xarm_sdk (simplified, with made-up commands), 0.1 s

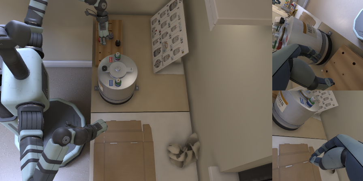R 360 -264 1048, 0 0 -100, 83 56 0, 0, tips 13 37 104, 14 46 105, 5 37 57, -8 35 50. L 436 297 935, 14 3 -99, 7 100 4, 50, tips 12 -8 104, 20 -70 105, 5 -70 105, -8 -34 56. Base. Camera 372 -599 2264, 14 38 -91, 99 -14 9
right.set_servo_cartesian([360.0, -263.7, 1047.8, 179.9, 0.1, 124.4])
right.set_gripper_position(0)
right.move_thumb(12.7, 36.8, 103.9)
right.move_index(13.6, 46.3, 104.7)
right.move_middle(5.4, 37.2, 57.0)
right.move_ring(-8.3, 35.2, 50.1)
left.set_servo_cartesian([435.8, 297.0, 934.9, 178.0, 7.7, 175.7])
left.set_gripper_position(522)
left.move_thumb(12.4, -8.1, 104.3)
left.move_index(20.2, -70.2, 105.3)
left.move_middle(5.3, -70.1, 104.9)
left.move_ring(-8.2, -33.5, 55.5)
base.move(0.0, 0.0, 0.0)

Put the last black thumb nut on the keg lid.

right.set_servo_cartesian([360.0, -263.7, 1047.8, 180.0, 0.2, 124.3])
right.set_gripper_position(5)
right.move_thumb(12.6, 39.2, 103.0)
right.move_index(13.8, 43.7, 103.8)
right.move_middle(5.4, 37.2, 57.1)
right.move_ring(-8.2, 35.3, 49.6)
left.set_servo_cartesian([438.6, 330.6, 909.3, 178.5, 9.1, 184.8])
left.set_gripper_position(529)
left.move_thumb(12.5, -7.5, 104.3)
left.move_index(20.2, -70.4, 105.3)
left.move_middle(5.2, -70.3, 104.9)
left.move_ring(-8.2, -33.6, 54.9)
base.move(0.1, 0.0, 0.0)
